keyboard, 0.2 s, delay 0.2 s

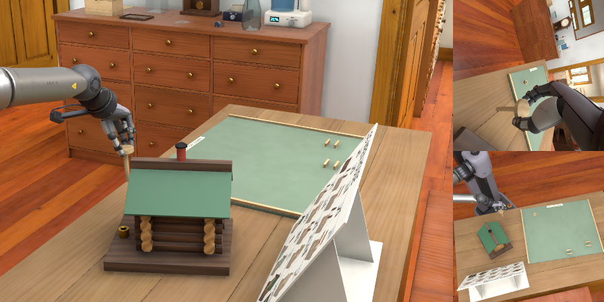R -214 483 1181, 31 95 -5, 16 0 99, 32, tips 13 16 105, 20 61 106, 6 60 105, -8 36 47. Base. Camera 643, 1 38 92, 100 -2 0

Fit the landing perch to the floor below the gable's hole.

> a1 x15 B -3 -6 -1.1
